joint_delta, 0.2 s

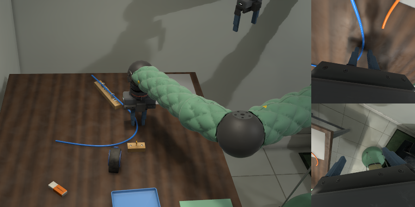R joints 100 22 -83 111 -78 96 -90, 634 96 1013, 0 0 -100, 0 -100 0, 110. L joints 10 98 -20 107 94 -77 -18, 591 703 819, 0 1 -100, -54 -84 0, 26. Torso joints 525. Camera -365 1570 1867, 57 -56 -60, -67 -74 7

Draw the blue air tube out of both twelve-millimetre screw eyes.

L497497499499496504500500
